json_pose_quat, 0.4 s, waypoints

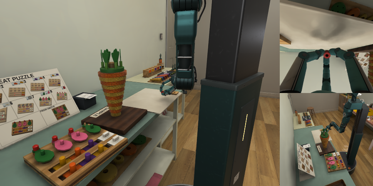R 427 -265 821, 65 45 -61, -23 89 40, 13, tips 0 -14 152, 15 9 152, -12 7 152. Base. Camera -342 603 1185, 72 -62 -30, -66 -75 -3
{"arm": {"position": [0.427, -0.265, 0.821], "rotation": [0.371, -0.030, 0.897, 0.238], "gripper": 0.013, "thumb": [0.000, -0.014, 0.152], "index": [0.015, 0.009, 0.152], "middle": [-0.012, 0.007, 0.152]}, "base": [0.000, 0.000, 0.000]}

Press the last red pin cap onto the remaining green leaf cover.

{"arm": {"position": [0.438, -0.286, 0.790], "rotation": [0.471, 0.007, 0.840, 0.269], "gripper": 0.000, "thumb": [0.000, -0.005, 0.148], "index": [0.001, 0.000, 0.144], "middle": [0.001, 0.001, 0.144]}}
